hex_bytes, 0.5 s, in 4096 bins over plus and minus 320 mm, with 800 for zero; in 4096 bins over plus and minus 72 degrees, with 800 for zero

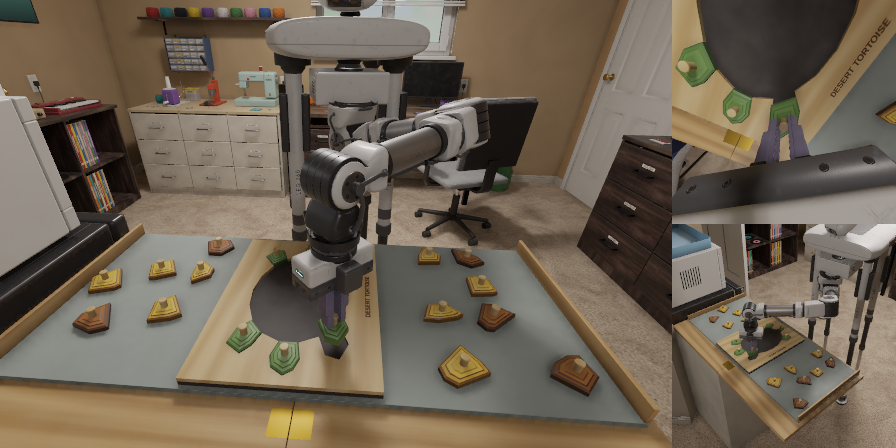R 0 367 375, 0 100 0, 79 0 61, 13. Base. Camera 449, 0 48 88, 100 -1 0

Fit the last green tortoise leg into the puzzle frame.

80280086F800800800FFF800800800
